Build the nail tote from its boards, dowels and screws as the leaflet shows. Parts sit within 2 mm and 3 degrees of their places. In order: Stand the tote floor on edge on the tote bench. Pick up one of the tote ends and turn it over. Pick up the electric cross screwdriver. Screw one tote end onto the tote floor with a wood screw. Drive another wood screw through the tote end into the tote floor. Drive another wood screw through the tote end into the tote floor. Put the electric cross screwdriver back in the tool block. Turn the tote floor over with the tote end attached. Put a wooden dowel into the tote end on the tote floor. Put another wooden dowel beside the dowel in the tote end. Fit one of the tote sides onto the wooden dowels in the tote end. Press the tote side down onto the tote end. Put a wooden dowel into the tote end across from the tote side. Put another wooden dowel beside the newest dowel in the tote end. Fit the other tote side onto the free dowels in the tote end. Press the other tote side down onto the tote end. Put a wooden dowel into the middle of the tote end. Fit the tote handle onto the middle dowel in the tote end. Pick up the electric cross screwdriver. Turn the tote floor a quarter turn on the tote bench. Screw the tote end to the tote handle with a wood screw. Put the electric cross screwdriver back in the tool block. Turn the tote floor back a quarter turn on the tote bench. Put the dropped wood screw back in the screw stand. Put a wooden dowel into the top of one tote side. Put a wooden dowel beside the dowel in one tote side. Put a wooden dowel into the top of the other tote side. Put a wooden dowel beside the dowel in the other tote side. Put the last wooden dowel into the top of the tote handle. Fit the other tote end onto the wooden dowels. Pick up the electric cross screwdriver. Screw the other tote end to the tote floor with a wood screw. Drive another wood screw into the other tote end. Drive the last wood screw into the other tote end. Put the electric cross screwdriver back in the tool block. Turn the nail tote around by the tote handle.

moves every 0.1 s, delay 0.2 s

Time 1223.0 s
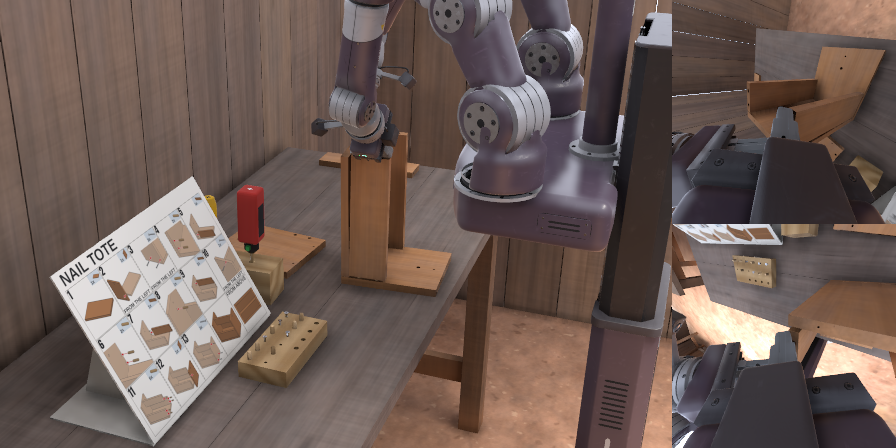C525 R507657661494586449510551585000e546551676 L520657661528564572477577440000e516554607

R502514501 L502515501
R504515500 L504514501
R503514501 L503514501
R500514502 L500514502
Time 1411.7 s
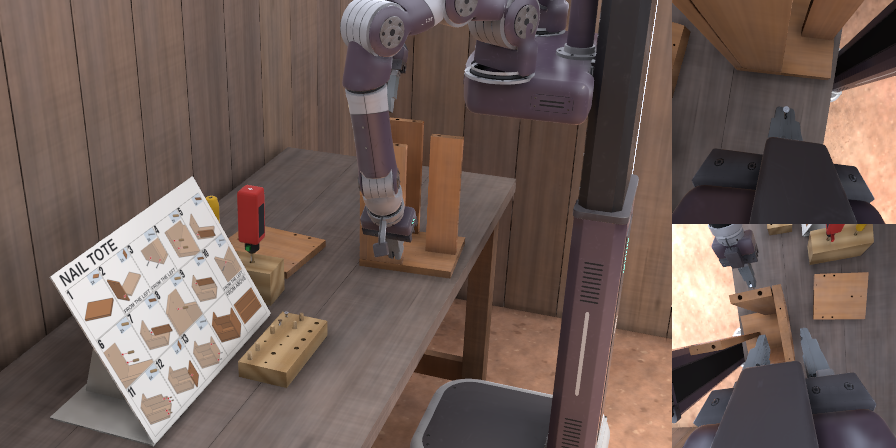C525 R516649702488590459404500529046e554537737 L526707656519585549593500464002e511588622

B501549500
B501554499
B500559499
B500562499
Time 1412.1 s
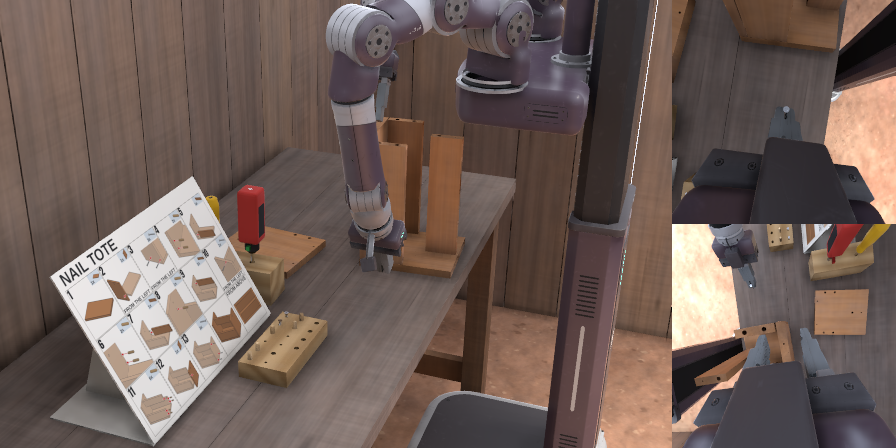C525 R509650685488591459404500529046e547537719 L519707638519585549593500464002e504588604

B501563499
B501564499
B501563499
R501499502 B500561499
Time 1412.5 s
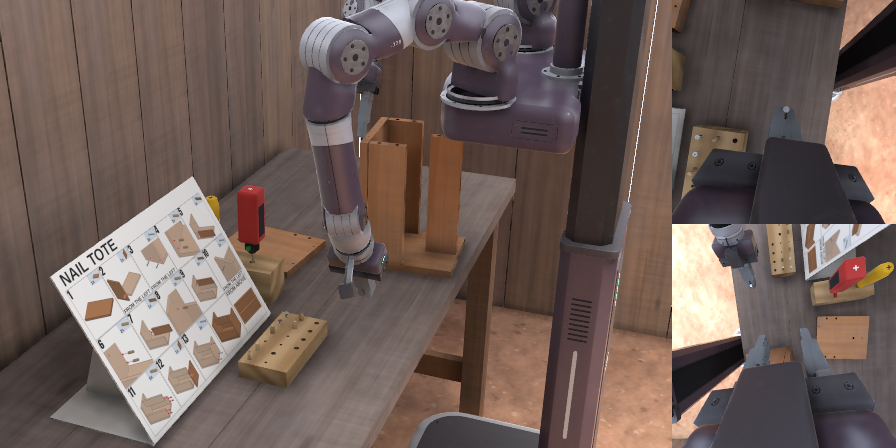C525 R499650660488591460404500529046e537537695 L510707614519585549593500464002e494588579

B501558499
B500552499
B500545499
B500538499
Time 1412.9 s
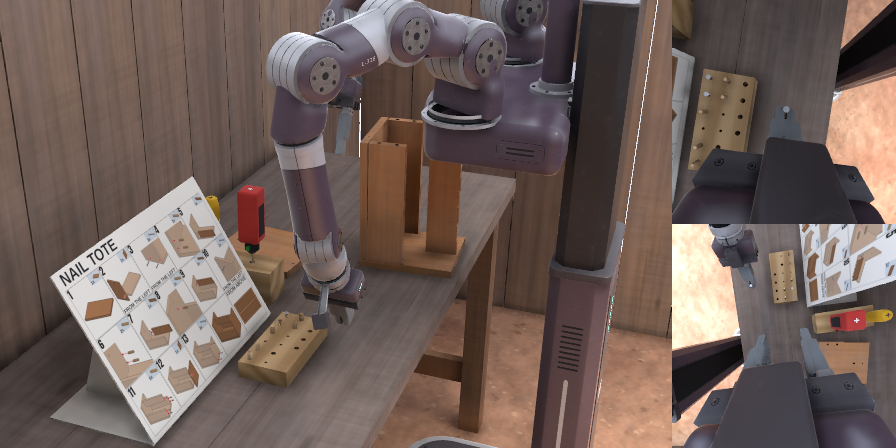C525 R490650637488591460405500530046e528537672 L500707591519585549593500464002e484588557

B501530499
B501522500
B500513500
hold
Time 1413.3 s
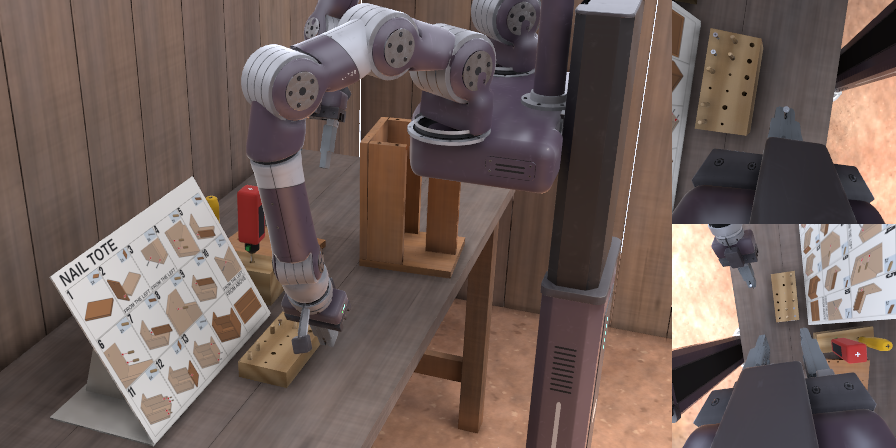C525 R484650624488591460405500530046e523536660 L494707577519585549593500463002e479588545

hold
hold
hold
hold
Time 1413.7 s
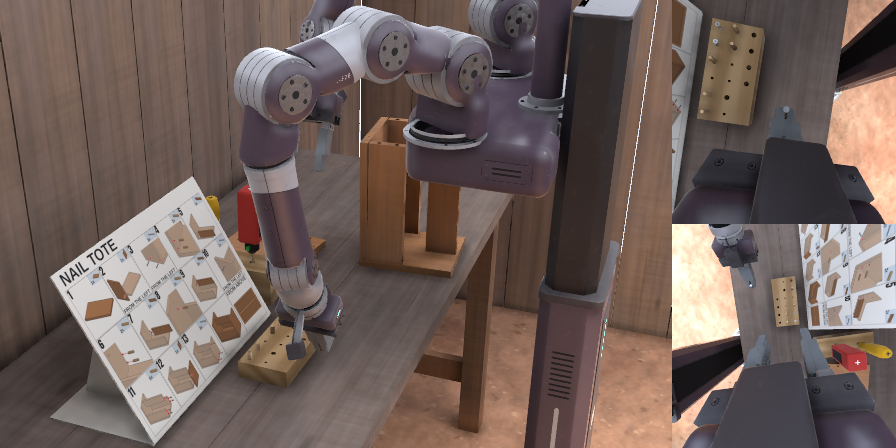C525 R484649622488591460405500530046e523536659 L494707575519585549593500463002e479588544

L493500500
L483501502
L468502505
L455504506
